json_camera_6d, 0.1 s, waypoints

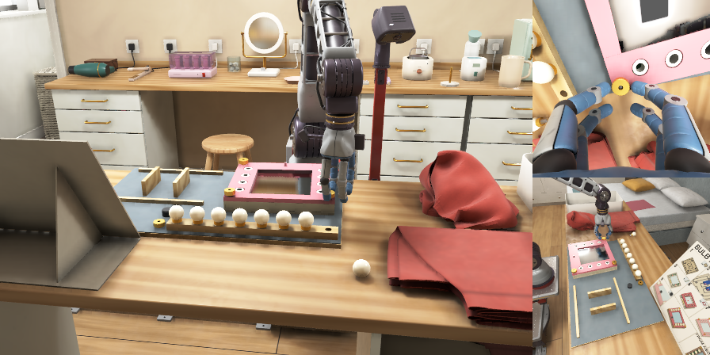R 158 31 1122, 2 93 37, 34 -36 87, 28, tips 18 -22 146, 18 22 147, -18 21 146, -18 -21 146. Base. Camera 1314, -2 -93 -37
{"arm": {"position": [0.158, 0.031, 1.122], "rotation": [-0.941, -0.107, 0.322, 0.339, -0.358, 0.870], "gripper": 0.028, "thumb": [0.018, -0.022, 0.146], "index": [0.018, 0.022, 0.147], "middle": [-0.018, 0.021, 0.146], "ring": [-0.018, -0.021, 0.146]}, "base": [0.000, 0.000, 0.000]}

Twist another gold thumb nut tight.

{"arm": {"position": [0.158, 0.030, 1.123], "rotation": [-0.968, -0.073, 0.240, 0.250, -0.365, 0.897], "gripper": 0.028, "thumb": [0.018, -0.022, 0.146], "index": [0.018, 0.022, 0.147], "middle": [-0.018, 0.021, 0.146], "ring": [-0.018, -0.022, 0.146]}, "base": [0.000, 0.000, 0.000]}
